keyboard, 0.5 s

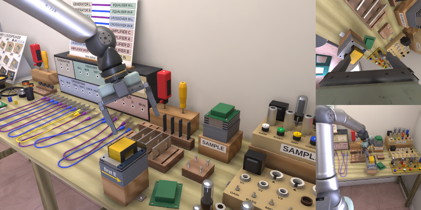R -70 336 640, 35 91 -22, 92 -30 24, 110. Camera 539, -1 41 91, 100 3 0

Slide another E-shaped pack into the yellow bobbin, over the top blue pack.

> d23 f8 w61 k16 q13 l2
